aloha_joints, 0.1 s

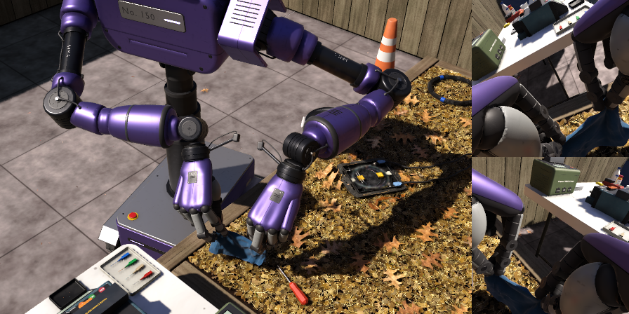R joints 68 -17 -94 86 -157 78 -78, 512 438 683, -7 33 -94, 98 20 0, 0, tips 22 78 216, 43 91 221, 11 109 218, -18 75 97, -39 73 88. L joints -36 59 29 132 52 -57 24, 504 583 683, -2 -8 -100, -100 5 1, 0, tips 26 -71 215, 41 -85 219, 11 -92 217, -18 -75 98, -39 -73 89. Torso joints 343. Camera 1665 1085 2066, -69 -35 -63, -45 89 0
[-0.628, 1.027, 0.514, 2.309, 0.913, -0.995, 0.419, 0.00, 0.026, -0.071, 0.215, 0.041, -0.085, 0.219, 0.011, -0.092, 0.217, -0.018, -0.075, 0.098, -0.039, -0.073, 0.089, 1.181, -0.302, -1.640, 1.506, -2.735, 1.362, -1.364, 0.00, 0.022, 0.078, 0.216, 0.043, 0.091, 0.221, 0.011, 0.109, 0.218, -0.018, 0.075, 0.097, -0.039, 0.073, 0.088, 0.343]

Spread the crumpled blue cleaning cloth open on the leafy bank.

[-0.614, 1.036, 0.513, 2.305, 0.919, -0.996, 0.422, 0.00, 0.028, -0.077, 0.213, 0.039, -0.079, 0.217, 0.011, -0.091, 0.216, -0.017, -0.075, 0.098, -0.038, -0.073, 0.089, 1.192, -0.302, -1.633, 1.501, -2.725, 1.359, -1.369, 0.00, 0.027, 0.082, 0.215, 0.040, 0.083, 0.218, 0.011, 0.109, 0.218, -0.018, 0.075, 0.097, -0.038, 0.072, 0.089, 0.343]
